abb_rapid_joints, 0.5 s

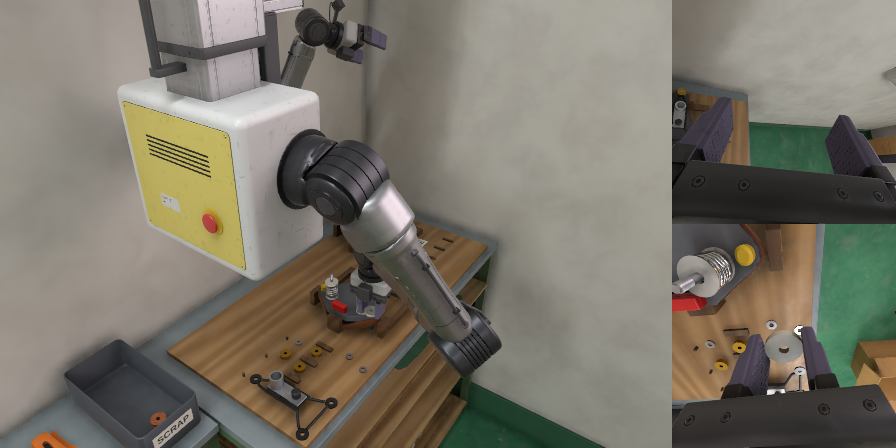R joints 18 32 -63 118 30 -96 60, 299 -116 154, 0 0 -100, 12 -99 0, 35. L joints 59 13 -17 109 34 -90 43, 624 128 690, 82 -42 -39, -20 -85 49, 94. Torso joints 634. Base. Camera -518 -653 972, 68 53 -51, 61 -79 -1
T_ROB_R: MoveAbsJ [18.3,32.3,-63.3,117.8,30.4,-95.5,60.5], vmax, fine, tool0;
T_ROB_R: g_MoveTo 34.6;
T_ROB_L: MoveAbsJ [59.0,12.7,-16.9,108.7,33.8,-90.2,43.1], vmax, fine, tool0;
T_ROB_L: g_MoveTo 94.0;
Set_torso [634.4];
Set_base [0.0,0.0,0.0];

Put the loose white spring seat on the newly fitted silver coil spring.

T_ROB_R: MoveAbsJ [26.7,21.6,-62.7,111.0,34.1,-102.5,61.1], vmax, fine, tool0;
T_ROB_R: g_MoveTo 25.8;
T_ROB_L: MoveAbsJ [59.1,12.7,-16.9,108.7,33.8,-90.3,43.1], vmax, fine, tool0;
